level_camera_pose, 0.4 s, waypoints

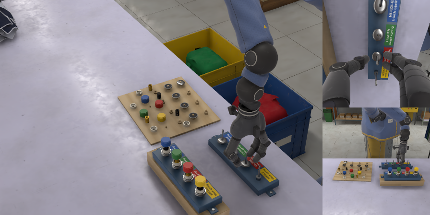R 210 1161 1197, 1 100 0, 87 -1 49, 36, tips 0 -30 177, 15 28 178, -15 28 178. Base. Camera 2124, -3 62 78, 100 4 0
R552790549501600500587499549036t500500500i500500500m500500500 B500500500

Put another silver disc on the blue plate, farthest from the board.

R550767551501600500590499544036t500501500
